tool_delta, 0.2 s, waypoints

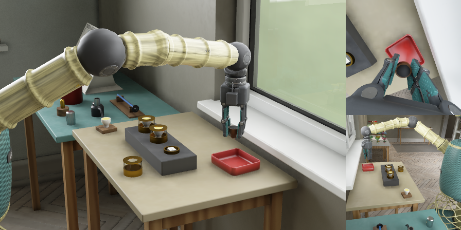R 183 622 1669, -1 100 0, 95 0 -31, 31. Camera 746, 0 32 95, 100 1 0

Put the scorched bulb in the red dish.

R502505528499500499470
